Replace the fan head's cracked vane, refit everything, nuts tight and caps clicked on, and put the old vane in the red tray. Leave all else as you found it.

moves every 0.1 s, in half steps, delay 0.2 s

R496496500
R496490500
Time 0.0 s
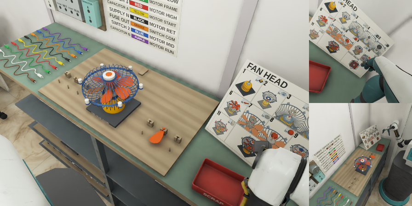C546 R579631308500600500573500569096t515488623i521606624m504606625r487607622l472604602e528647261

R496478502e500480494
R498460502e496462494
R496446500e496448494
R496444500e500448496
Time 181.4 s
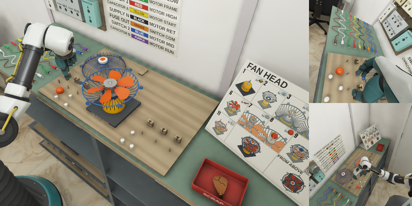C546 R410652433499600496457503590040t515520624i524574625m506575625r490540566l479539559e386633352

R452554515504476500500
R458548511504478500500
R468540507504482500500
R478530506502488498500
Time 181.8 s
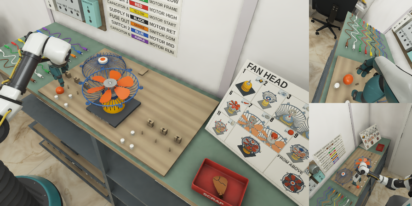C546 R401664437499600499442500581041t515519624i524575625m506575625r490541566l479539560e376637355

R488516502500494498500
hold
hold
hold
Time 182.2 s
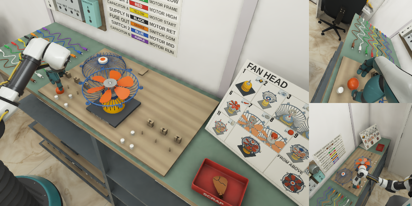C546 R398669437500600500437500578041t515519624i524575625m506575625r490541566l479539560e373638356

R496510500
R496524502
R496530502
R498526500502500500500
R498514500
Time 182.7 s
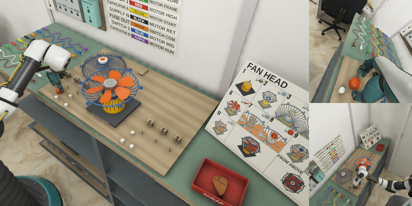C546 R397672438500600500437500578041t515519624i524575625m506575625r490541566l479539560e372638357

R498504500
R498498500
Rt500504500i500496500m500496500
hold
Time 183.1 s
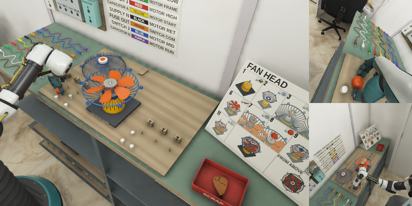C546 R398676438500600500437499578041t515519624i524575625m506575625r490541566l479539560e372639356

Rt500504500i500496500m500496500
Rt500504500i500496500m500496500
Ri500496500m500496500
Rt500503500i500496500m500496500
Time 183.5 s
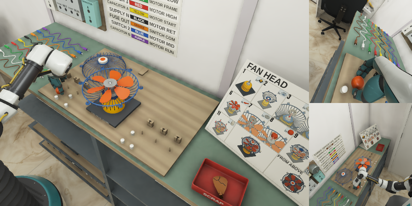C546 R398676438500600500437499578032t515523624i524570625m506571625r490541566l479539560e372639356

Rt500499500i500501500m500499500
Rt500506499i499498500m500499500r500500499l500500499
Rt501513497i499495498m500496498r500500497l500500497
Rt501515497i499493499m500494498l501500497
Ri499493498r500500497
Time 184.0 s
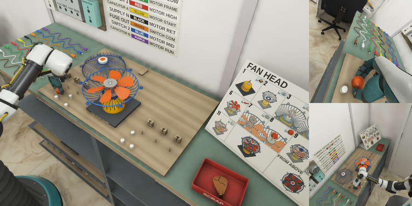C546 R398676438500600500437499578029t515524624i524568625m506569625r490541566l479539559e372639356

Rt501514497i499492499m500493498r500500497l501501497
Ri499492498
Rt501514496r500500497
Rt501515496m500493498r499500497l500500498
